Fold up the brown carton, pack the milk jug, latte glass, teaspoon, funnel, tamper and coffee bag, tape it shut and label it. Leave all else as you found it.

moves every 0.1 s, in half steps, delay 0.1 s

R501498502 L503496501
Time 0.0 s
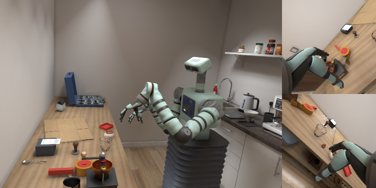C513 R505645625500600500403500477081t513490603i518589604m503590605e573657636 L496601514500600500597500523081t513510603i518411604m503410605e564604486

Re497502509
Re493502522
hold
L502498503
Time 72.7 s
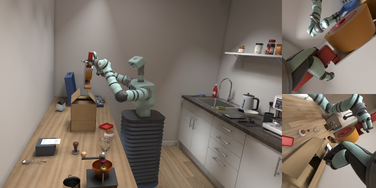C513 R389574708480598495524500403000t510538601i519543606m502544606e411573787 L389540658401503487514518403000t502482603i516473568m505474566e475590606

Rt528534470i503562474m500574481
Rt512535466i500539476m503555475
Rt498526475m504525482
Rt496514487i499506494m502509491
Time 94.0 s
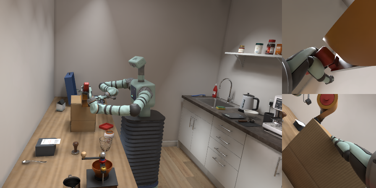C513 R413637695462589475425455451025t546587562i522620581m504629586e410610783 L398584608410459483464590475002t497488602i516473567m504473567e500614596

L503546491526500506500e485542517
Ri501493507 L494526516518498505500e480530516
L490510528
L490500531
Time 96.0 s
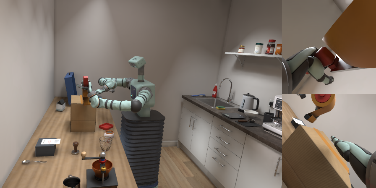C513 R408622697471595487418469453023t547587562i522618584m504627588e408595782 L396571611405470489475591467004t496489602i516473567m504473567e503601593

R451478521516516474500 L509504467516494474500
R451478521515516473500 L510524469509494467500
R453478523512516472500 L509528474507494464500
R454478524510516472500 L510526479506494462500
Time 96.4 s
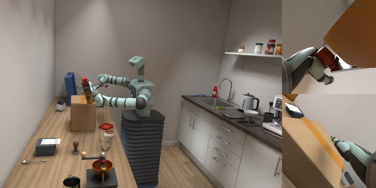C513 R397618702491600502408493461025t546587562i522620582m504629586e408587783 L397576604402493482498596474004t496489602i516473567m504473567e512595591

R453478527508516470500 L507524485507496461500
R453478530507516471500 L505522489508498463500
R455478533502516472500 L504528492510498462500
R456478535499516470500 L504538492510498462500
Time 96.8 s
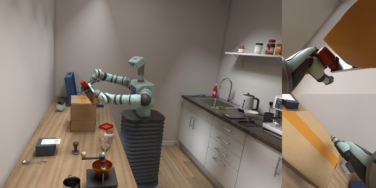C513 R387614708516599506405517473025t546587562i522620582m504629586e409583785 L398584600404522480526594479004t496489602i515473567m504473567e519587591

R458480538496514469500 L504552495511500463500
R462484540494514470500 L503568493511500463500
R464488544491514472500 L503582493513502462500
R468494549488514472500 L503588493513502462500
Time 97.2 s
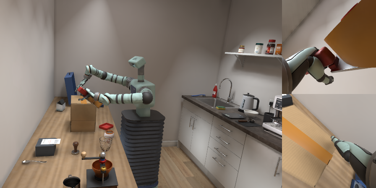C513 R378610715539592499409539482025t546587562i522620582m504629586e409582788 L399601598414548484550585486003t496489602i515473567m504473567e520586591

R473500552486514473500 L503590493513502462500
R478506554485514474500e503524529 L503588493513504462500
R486516553482514474500 L503586493513504462500t499500500
R491524550479514476500 L503580493513506462500t497501500
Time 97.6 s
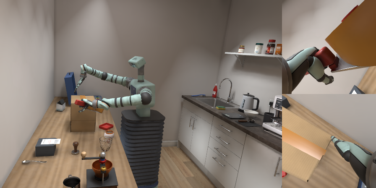C513 R374612725555582486417554486025t546587562i522620582m504629586e410584793 L399620596428568490569572491003t496489602i515473568m504473567e518587591

R494530548476514480500 L501572494508508463500t496502499
R496534547476514480500 L501564494504510463500t496502499
R497536546475514481500 L502556496501510463500
R501534543474514484500 L502550496500510461500t497501499e444468514
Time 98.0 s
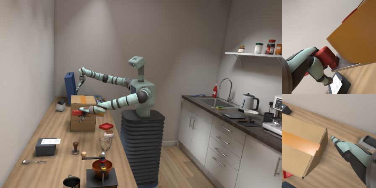C513 R372619734566567466425564484025t546587562i522620582m504629586e412592803 L399638595449586497585551488005t492491601i515473568m504473567e511585592

R502520528484508491500 L499544496498512462500t497501499e447490512
L499546496498512462500
L499544496500514464500
R502498499500500500500 L499542496498514465500e449526513
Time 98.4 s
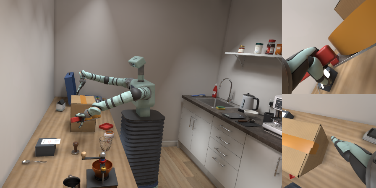C513 R372622738567560456428567481025t546587562i522620582m504629586e415598810 L399651594477597499595522477006t489492600i515473568m504474566e497583595

R503496501 L502536499499512470500i500500494
L501528502499510474500
L501518504499508481500
L502510503499504488500e478522507
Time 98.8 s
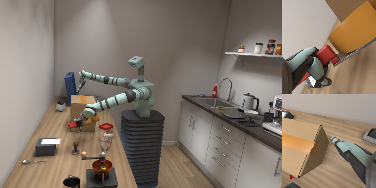C513 R372622738567560456428567481025t546587562i522620582m504629586e415598810 L399659593497600499595503469006t488492600i516473568m504474566e489587598

L504500502501502494500
hold
L501494502
hold
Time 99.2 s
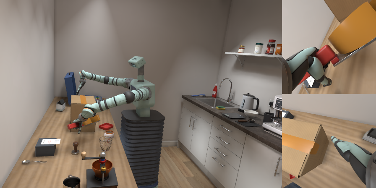C513 R372622738567560456428567481025t546587562i522620582m504629586e415598810 L400660593499600498595500468006t488492600i516473568m504474566e488589598

hold
hold
hold
L505492504
